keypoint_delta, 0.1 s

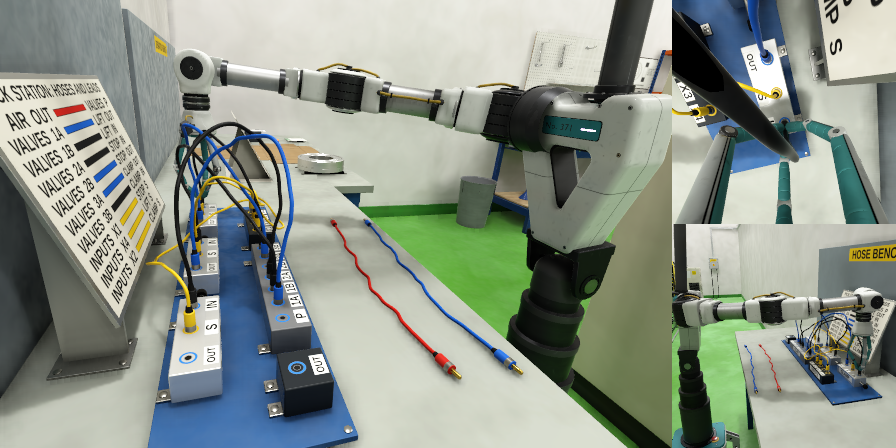R -322 270 894, -1 100 0, -89 -1 46, 2, tips 0 -6 198, 8 5 199, -6 4 199. Base. Camera 354, 2 35 94, 100 -6 0

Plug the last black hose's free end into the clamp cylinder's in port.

R500512501566500468442500532t500538479i452472467m548472467 B500500500
